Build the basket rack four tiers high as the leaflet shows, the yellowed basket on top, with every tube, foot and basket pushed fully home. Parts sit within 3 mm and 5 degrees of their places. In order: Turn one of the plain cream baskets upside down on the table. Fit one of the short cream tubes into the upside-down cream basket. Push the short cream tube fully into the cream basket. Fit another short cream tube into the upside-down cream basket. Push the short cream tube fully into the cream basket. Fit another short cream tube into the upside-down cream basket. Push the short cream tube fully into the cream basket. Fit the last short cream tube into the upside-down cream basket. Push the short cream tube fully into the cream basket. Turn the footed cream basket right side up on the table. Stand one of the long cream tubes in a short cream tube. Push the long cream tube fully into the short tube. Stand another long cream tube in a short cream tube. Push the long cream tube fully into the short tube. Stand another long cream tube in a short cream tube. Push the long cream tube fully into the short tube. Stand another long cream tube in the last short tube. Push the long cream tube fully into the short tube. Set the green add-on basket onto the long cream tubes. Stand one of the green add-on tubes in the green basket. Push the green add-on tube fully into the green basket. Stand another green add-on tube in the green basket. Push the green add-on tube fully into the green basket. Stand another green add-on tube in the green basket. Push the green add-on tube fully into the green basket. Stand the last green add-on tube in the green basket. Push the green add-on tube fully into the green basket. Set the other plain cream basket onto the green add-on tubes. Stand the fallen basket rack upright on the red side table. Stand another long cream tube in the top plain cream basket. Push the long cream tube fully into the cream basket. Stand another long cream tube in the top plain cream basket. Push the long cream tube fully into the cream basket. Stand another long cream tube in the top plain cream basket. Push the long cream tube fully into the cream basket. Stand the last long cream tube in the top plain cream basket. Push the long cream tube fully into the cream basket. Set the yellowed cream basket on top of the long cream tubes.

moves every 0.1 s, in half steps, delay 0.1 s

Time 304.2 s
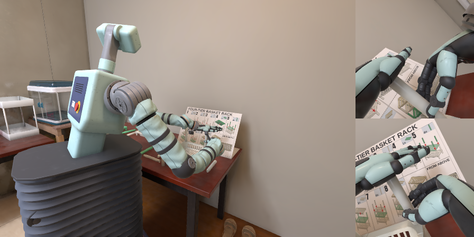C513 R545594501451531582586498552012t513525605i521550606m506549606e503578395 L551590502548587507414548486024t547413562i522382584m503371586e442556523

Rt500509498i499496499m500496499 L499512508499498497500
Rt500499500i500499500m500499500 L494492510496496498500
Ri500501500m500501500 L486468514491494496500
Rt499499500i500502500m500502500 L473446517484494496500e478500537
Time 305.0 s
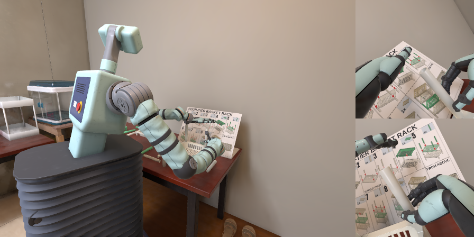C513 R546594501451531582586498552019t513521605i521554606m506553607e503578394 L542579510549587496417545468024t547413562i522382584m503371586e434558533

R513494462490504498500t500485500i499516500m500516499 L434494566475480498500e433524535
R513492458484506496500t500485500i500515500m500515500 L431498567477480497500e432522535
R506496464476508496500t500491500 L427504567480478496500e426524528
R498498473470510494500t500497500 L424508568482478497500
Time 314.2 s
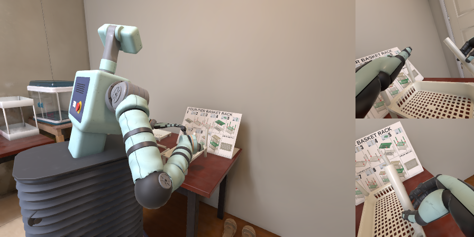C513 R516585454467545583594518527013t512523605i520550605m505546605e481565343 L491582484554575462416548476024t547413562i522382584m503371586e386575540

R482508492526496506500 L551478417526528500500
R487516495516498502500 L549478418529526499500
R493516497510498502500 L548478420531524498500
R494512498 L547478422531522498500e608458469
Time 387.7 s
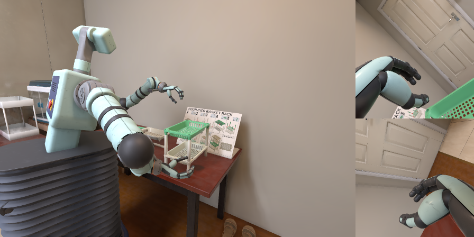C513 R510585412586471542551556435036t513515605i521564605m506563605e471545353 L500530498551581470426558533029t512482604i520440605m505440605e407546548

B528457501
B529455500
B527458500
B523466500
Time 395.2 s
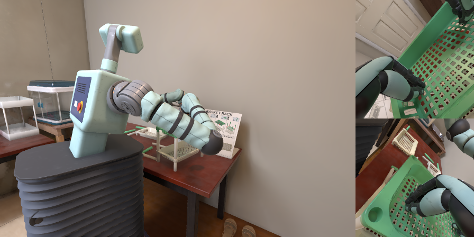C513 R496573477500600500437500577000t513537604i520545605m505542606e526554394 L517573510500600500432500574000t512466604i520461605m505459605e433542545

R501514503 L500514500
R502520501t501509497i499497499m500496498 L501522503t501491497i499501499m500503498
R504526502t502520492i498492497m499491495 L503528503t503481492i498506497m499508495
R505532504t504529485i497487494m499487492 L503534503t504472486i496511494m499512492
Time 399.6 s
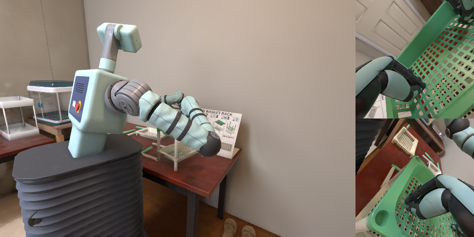C513 R496576477500600501437499578000t513539602i520544605m504538603e524556393 L517576510501600499432501574000t512462602i520462604m504460604e433544544

R511532500 L504532506i502496501
R512534503t499499500i501503501m500503502 L504532510t499501500m499497502
R515534506 L507532514i503495502
R513532510t498499500i501504502 L506532518t500495498i501497501m499500501
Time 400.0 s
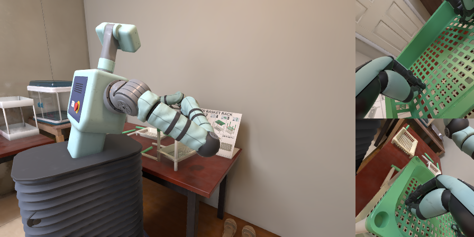C513 R495576478499600501437498578000t513538602i520543604m504538604e524556393 L517576510501600499432502574000t512463602i520463604m504461603e434545543

R506532511i501505502 L497532518t501485494i499503499m499505498
R502532505e485520500 L492532514t503477488i496508496m499510494
R500532496i502507503m499504502 L490534504i496509495m501509494
R502530490t500511495i501502501m499498499 L494534500t503483490
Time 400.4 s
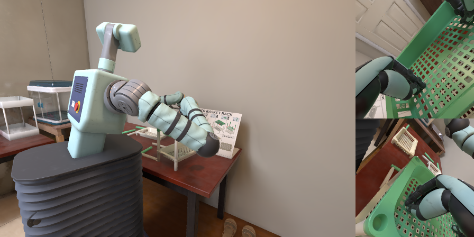C513 R495576478500600501437499578000t512537602i519540603m504538604e524557395 L516576510501600499432502574000t513455599i520462604m504462603e433545544

R507530488t502521489i499496497m499494495 L504532500t502484491i498511494m498507495
R513530490t503525487i499494496m499492494 L511532505m499503499
R516530498t503523488i498494497m499492494 L511532511t505483491
R513530501t501523488m497492495 L505528513t502490495i501502500m499500502
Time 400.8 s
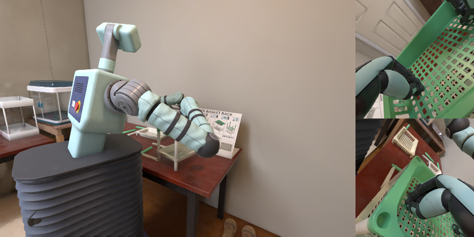C513 R495576477500600501437499578000t515541601i521541602m506537602e524557393 L517577509501600499432501574000t512456600i517466601m504467600e433545543

Lt502488494i501502500m499500501
Ri497492497 L502528510t504483490i499505498m499503499
Rt501522488i497491497m498492495 Li499503499
Lt504484491i498503498m500503498
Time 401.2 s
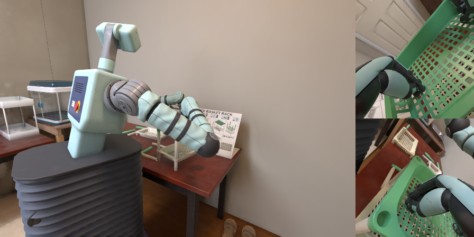C513 R495576477499600501437499578000t515542601i521542603m506537602e524557393 L517576510501600499432501574000t512455599i517467602m504468600e434545543

R512530503t502522488 L504530510i499505497
R515528506t503519489 L507534514i499505497
R514528508 L505538515t505483491i498504497
R507528509 L497538518i499503498
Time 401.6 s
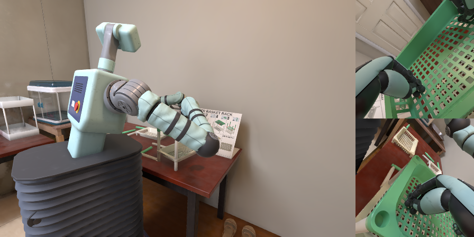C513 R496576478500600501437499578000t513546601i520539602m504534600e524557394 L517577510501600499432501574000t511454599i517468601m504468599e434545543

R501528509 L491538518
R497528501 L489536511
R499528493 L491536501i499504498
R503526486 L496536494
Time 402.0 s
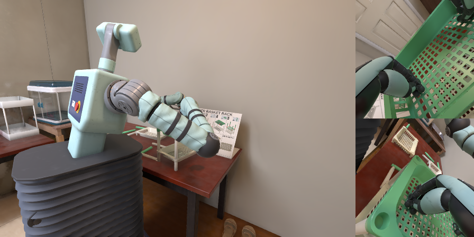C513 R495576478500600501437499578000t513547600i519538601m504534600e524557394 L516577510501600500432501574000t511452599i517468601m504468600e433545544

R509526484 L501536492
R516526487 L508536492
R521526491 L515534495
R523526501 L516534504
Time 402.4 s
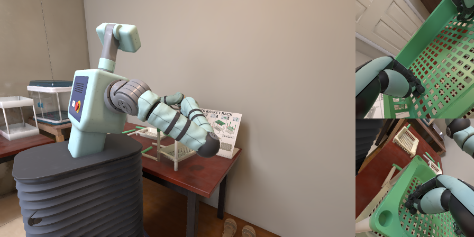C513 R496577477500600501437499578000t513549600i519537601m504534600e524556392 L517577509501600500432501573000t511451598i517469600m504468600e433545543

R520526508 L514534512t504488493
R512526512 L507534516
R506526511 L500534515
R502526505 L496534509
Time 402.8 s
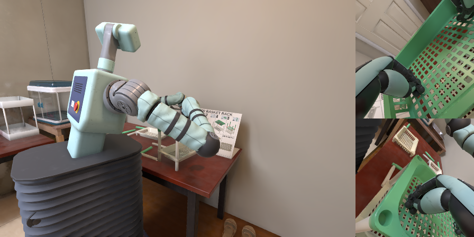C513 R497577477500600501437499578000t514549600i519537601m504534601e524556393 L518577510501600500432501574000t511451598i517469600m504468600e434545542

R500526500 L496534505
hold
hold
R502512501 L498522506
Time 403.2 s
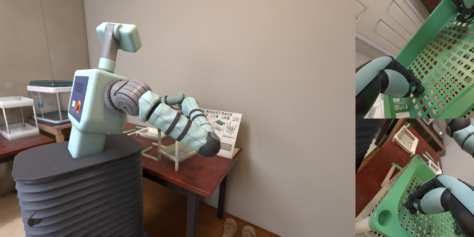C513 R497577477500600501437499578000t514549600i519536601m504534601e524556393 L518577510501600500432501574000t511451598i517469600m504468600e434545543

R504500502e499502502 L498508506
R504484500e504492502 L500492504
R509472493e509480495 L508478497i499503499
R531474472e507476473 L531474472t504487492
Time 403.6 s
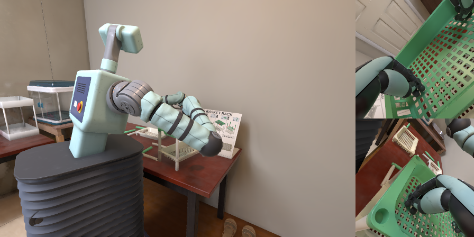C513 R498575477500600500437500578000t514549600i520538602m504534601e525555393 L519576511500600500432500574000t512451599i518466602m504468600e434544544

R554486453i497494497e501480451 L554480453
R561498452e496486451 L560490449
R554508459e493494460 L552500459
R531514478 L529510477t504488493
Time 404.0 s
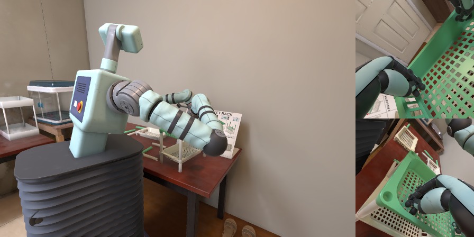C513 R510572468500600501437500578000t512549600i518539602m504534600e526550384 L530572502499600500432500574000t512451598i519465603m504467600e444539535

R509516495t503514493i499495498m500496499 L507516494
R498518504t503505498i501498500m499501500 L499520502t502494497i499504497m500500499
R499520502t502498502i502502502m500504502 L499522502t501501502i500500498m500496501
R502520501t501491504i502504503m500507503 L500520500t499511506i501495500m500492503
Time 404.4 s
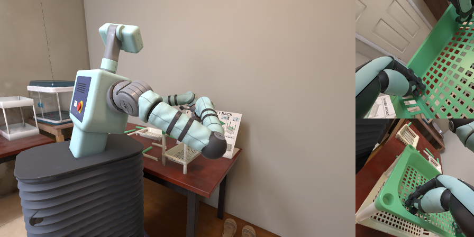C513 R512576467500600500437500578000t512549600i520540604m504535601e524551381 L533576500500600500432500574000t513451599i519465602m504466600e447539531

R502520501i501504502 L500518500i502495501
R502526501t500493502 L501522503t499505502i501497501m500496502
R506532502t500493502i502505502m500506503 L505526504t501496497i499503499m499501500
R508534501t500494501 L506530502t503487490i497508497m499506497
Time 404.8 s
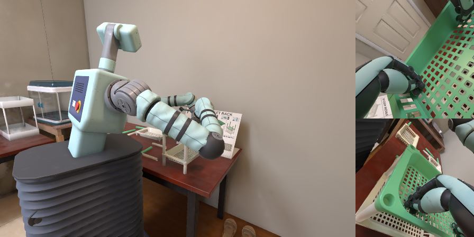C513 R512576467500600501437500578000t513545602i519538603m504535601e524552381 L533577500501600499432501574000t513451601i520463601m504464600e448539529

R509536499t501504497i502502501m500502501 L507532505t503487491
R512536503t503515491i500498498m499497498 L510530513
R514536508t503519488i499496497m499495497 L510528517t503490494i500504500
R510534508t503518489i499498498m499496498 L503526519t504491494m500501500
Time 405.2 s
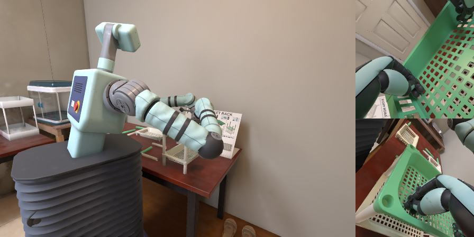C513 R512577468500600501437499578000t514546600i519535601m505534599e524553382 L533578500501600499432501574000t512448597i517469598m504469598e449539528

R501532507i499499500 L493526517
R497530501t502515491 L490528509i499502500m500501500
R497530492 L491530501i499503499
R499530487i499499500m499495499 L494530493i499503499
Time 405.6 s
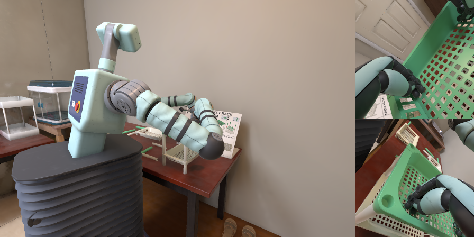C513 R511577468500600501438499578000t514549599i518535600m505534600e524553382 L533577500501600500432501574000t512449597i517469599m504469599e448540529

R505530483 L500528489i500500501
R513530484 L508526490
R520528489 L513526495
R523528497i499498500m499496497 L517526501
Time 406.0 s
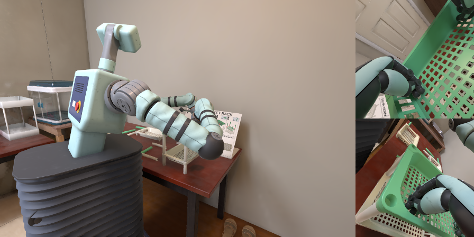C513 R512577467500600501437499578000t514550598i518535600m504533601e524553380 L533578499501600500432500574000t512449597i516471598m504469599e448540528

R522530505 L515526511
R514530512 L510528517
R507528516 L502526520
R498528514 L495526517
